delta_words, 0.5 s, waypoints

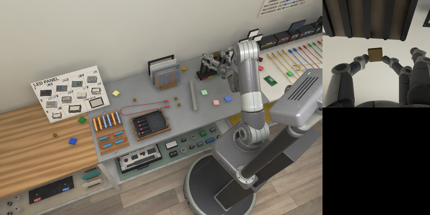R 387 1088 1140, -35 -5 93, -94 0 -35, 35, tips 0 -32 176, 30 100 174, 0 27 178, -30 100 174. Base. Camera 1334, 0 84 54, 100 0 0

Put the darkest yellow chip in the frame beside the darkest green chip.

R left 4 down 10 away 10 tipaway 0 close 14t500505499i500500500m500492498r500500500 B500500500
